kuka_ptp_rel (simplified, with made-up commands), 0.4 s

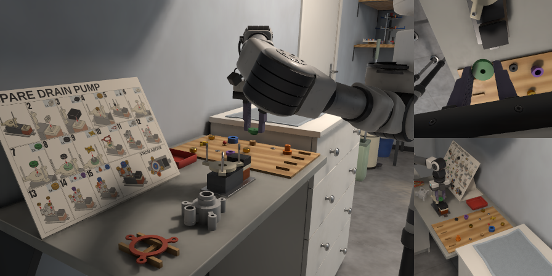R joints -54 102 67 132 66 98 26, 553 -81 145, 0 0 -100, 95 -30 0, 31. Torso joints 614. Base. Camera 419 858 363, 26 -93 -26, -96 -27 1

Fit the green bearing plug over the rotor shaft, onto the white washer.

PTP_REL {A1 -10.07, A2 1.43, A3 3.30, A4 -6.29, A5 1.96, A6 -0.91, A7 16.80}
GRIP(21.8)
